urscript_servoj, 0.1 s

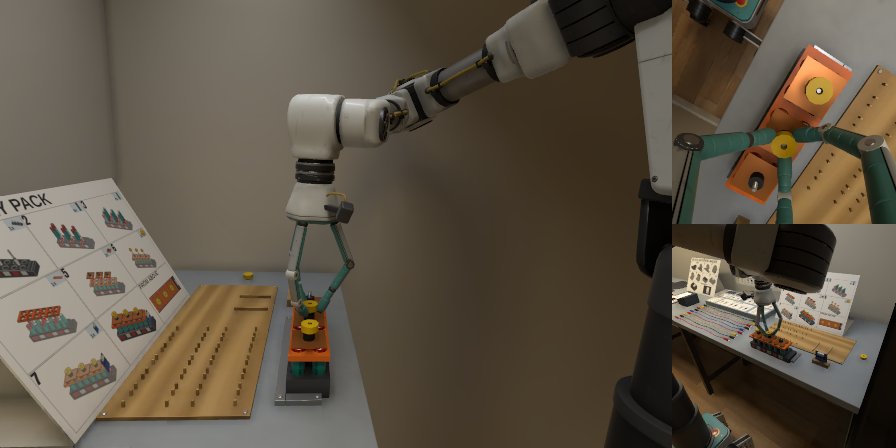R joints 56 66 -84 133 63 -82 67, 397 -254 94, 0 0 -100, 100 2 0, 19, tips 0 -16 198, 14 8 199, -13 9 199. Torso joints 515. Base. Camera 404 304 351, -8 -98 -21, -100 7 5
servoj([0.9842, 1.1492, -1.4655, 2.3238, 1.0913, -1.4232, 1.1775])
rq_move(227)
set_thumb([0.000, -0.016, 0.198])
set_index([0.014, 0.008, 0.199])
set_middle([-0.013, 0.009, 0.199])
set_torso([0.515])
set_base([0.000, 0.000, 0.0000])

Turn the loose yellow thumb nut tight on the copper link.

servoj([0.9247, 1.1415, -1.3956, 2.3256, 1.0848, -1.4540, 1.8325])
rq_move(248)
set_thumb([0.000, -0.005, 0.195])
set_index([-0.002, 0.000, 0.192])
set_middle([-0.001, -0.002, 0.193])
set_base([0.000, 0.000, -0.0002])
